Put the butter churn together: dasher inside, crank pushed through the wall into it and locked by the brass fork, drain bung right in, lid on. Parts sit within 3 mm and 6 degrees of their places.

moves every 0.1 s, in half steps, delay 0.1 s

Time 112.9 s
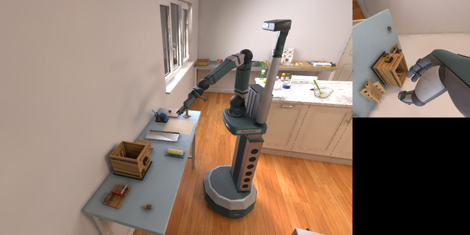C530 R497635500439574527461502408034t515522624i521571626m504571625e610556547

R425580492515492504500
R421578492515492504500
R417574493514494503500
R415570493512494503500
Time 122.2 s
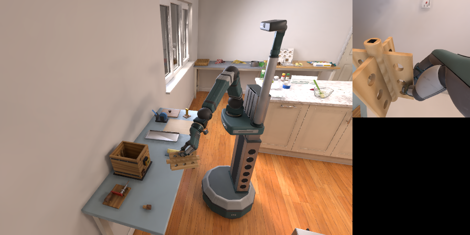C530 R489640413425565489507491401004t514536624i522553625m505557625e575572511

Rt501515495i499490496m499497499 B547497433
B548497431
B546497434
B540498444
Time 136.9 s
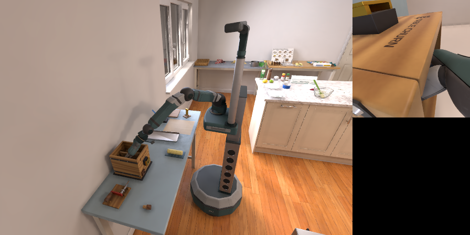C530 R408693463439576521470502405004t512537624i521553626m504557626e513608520

R500500502t500498500i500502500m500502500
Rt500496500i500504500m500504500
Rt501494500i500510499m500508499
Rt502494500i500510499m500506499
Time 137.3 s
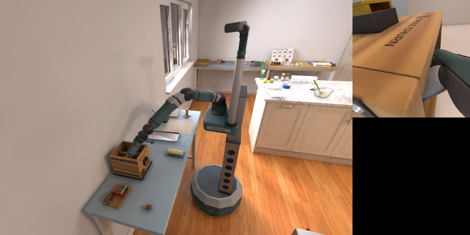C530 R408693463439576521470502405010t512534624i521557626m504559626e513608520

Rt502498500i500507499
Rt502500500i500502500m500501500
R500494502m500499500
R500486502
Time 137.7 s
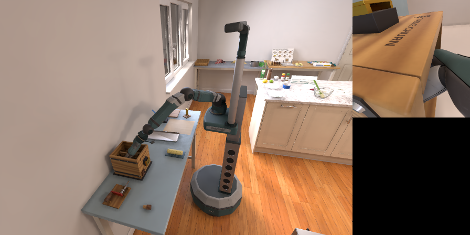C530 R408693463439576521470502405019t515530624i521564625m504564625e513608520

R500478502i500499500
R500476502498500500500
R500476504
R503476508
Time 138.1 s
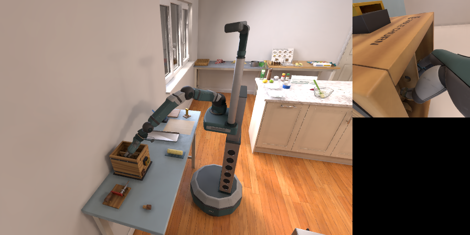C530 R408689463439576521469502405018t515530624i521564625m504563625e514606521

R503478510500500500500
R503478508
R500476504
R500476502
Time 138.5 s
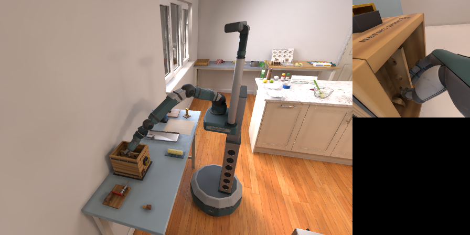C530 R409684465438576521469502405018t515530624i521564625m504563625e515601522

R500468502
R500450500
R502438500
R504434498
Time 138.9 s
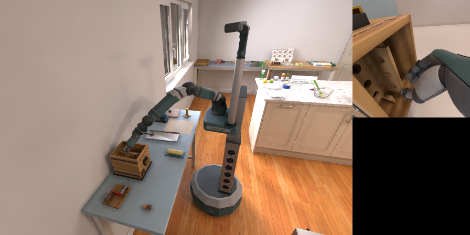C530 R409676465438576521469502405018t515530624i521564625m504563625e516598523

R502450498
R500472500
hold
hold
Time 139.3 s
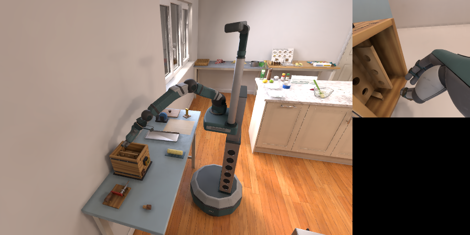C530 R409668464438576521469502405018t515530624i521564625m504563625e519594524

hold
R525498485493506489500t500498500i500502500m500502500
R549496469486514477500
R562494461483518472500
R562496461483520472500
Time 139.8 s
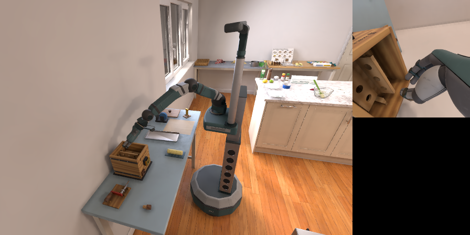C530 R416667460448583519464499407021t515529624i521565625m504565625e522592523

R560496463483520472500
R562496461485520471500
R564496461487520469500
R564496459487522469500
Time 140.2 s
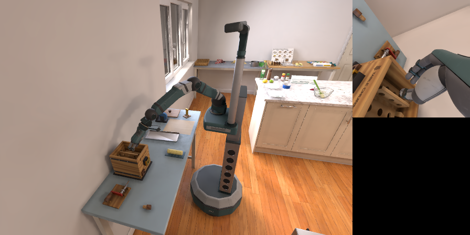C530 R428667453466593516452497412022t515528624i521565625m504565625e525590521

R562498459489522471500
R564498459489522471500
R564498461491524473500
R566498463491526473500
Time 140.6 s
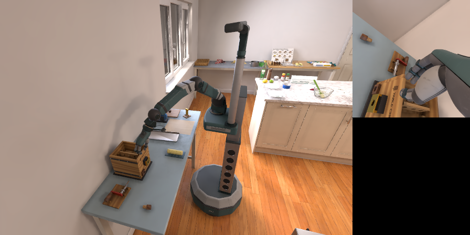C530 R442667445488599511438502421022t515528624i521565625m504565625e528588518

R567498467493526473500
R567498471493526473500
R566498477495528474500
R567498483495528474500
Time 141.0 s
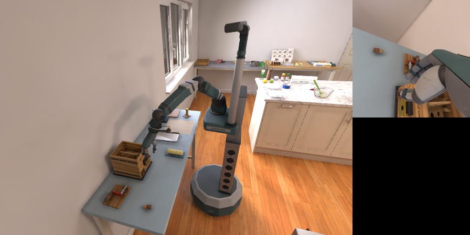C530 R456667438509599506426511434022t515528624i521566625m504565625e532587515

R569498485497528474500
R569498485499530476500
R569500483499530476500
R571500482501530476500
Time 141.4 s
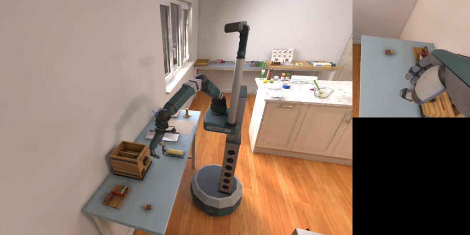C530 R472666434529596499416525453022t515528624i521566625m504565625e538584514

R571498482502530478500
R573498484504532477500
R575500484506532479500
R573500484506532479500
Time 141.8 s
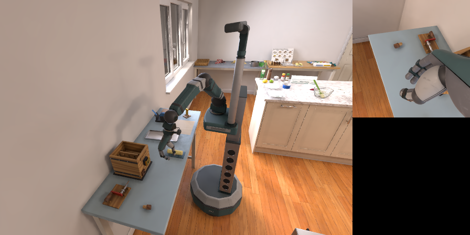C530 R488666430544590492412540473022t515528624i521566625m504565625e543582512

R573500488508532481500
R572498494508532483500
R570498501508532485500
R569500505510534485500
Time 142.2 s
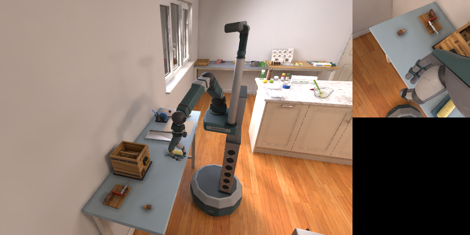C530 R503666428552584485415552496022t515528624i521566625m504565625e548579511

R569498507513534487500
R571500507513534487500
R573498506513532489500
R573498506515532490500
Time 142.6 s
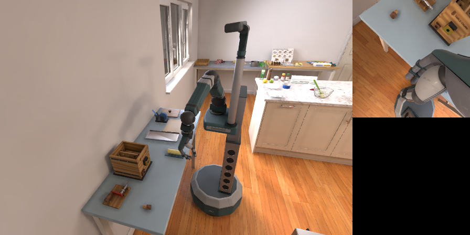C530 R518666429555580478422559521022t515528624i521566625m504565625e554576511

R573498508517534492500
R573498506517534494500
R575496506518532496500
R573498508518530498500
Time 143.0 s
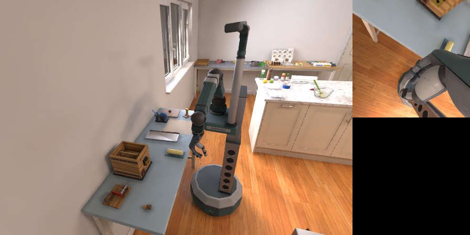C530 R533665430554580474433559545022t515528624i521566625m504565625e560575510

R547498505512520499500
R516500502
hold
hold
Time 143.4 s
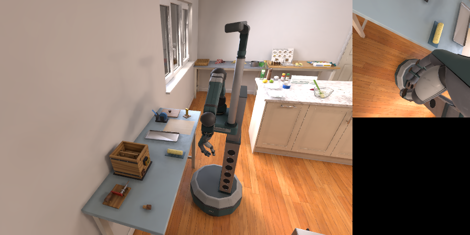C530 R542665431551582473440556557022t515528624i521566625m504565625e562575510

hold
hold
B500500499
B500500495
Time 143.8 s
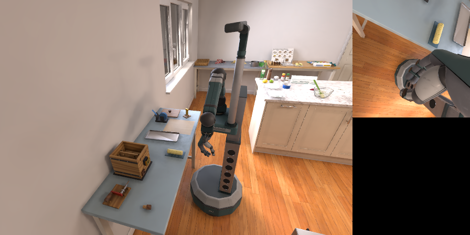C530 R541665431551582473440556557022t515528624i521566625m504565625e562575510

B500500488
B500500480
B500500474
R498498502 B500500468
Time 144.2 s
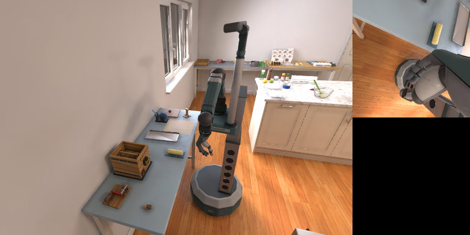C530 R536665433550582471442556559022t515528624i521566625m504565625e560575512

B500500463
R498500502 B500500456
B500500451
B499500445
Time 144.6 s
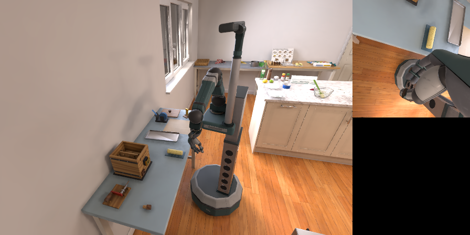C530 R524665439547582467448556564022t515528624i521566625m504565625e556575515

B499500440
B499500435
B500500431
B500500427
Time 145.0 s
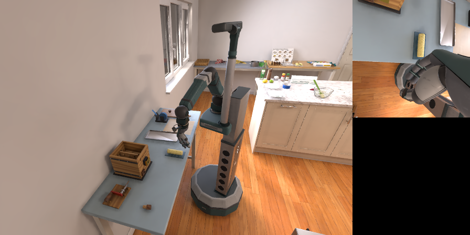C530 R506665453541582459459556572022t515528624i521566625m504565625e550575522

B500500424
R500498502 B499500421
B499500418
B499500415
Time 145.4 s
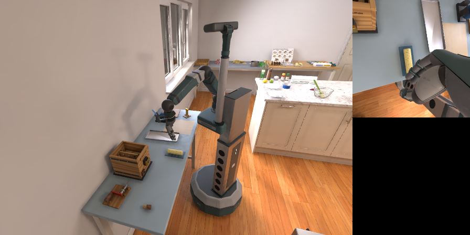C530 R483665478530582450479556580022t515528624i521566625m504565625e542575536

R500500500 B499500413
B499500412
R500500500 B499500411
B499500410
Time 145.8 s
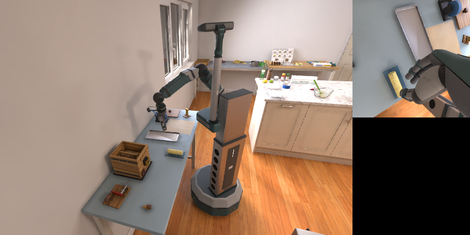C530 R468665504518582445497556583022t515528624i521566625m504565625e539575546

B500499410
B500499411
B499499413
B499499415
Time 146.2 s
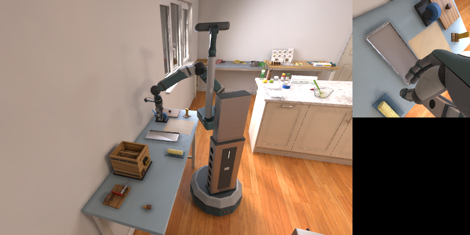C530 R459665539503582442518556581022t515528624i521566625m504565625e538575561

B499499416
B499499419
B499499422
B499499425
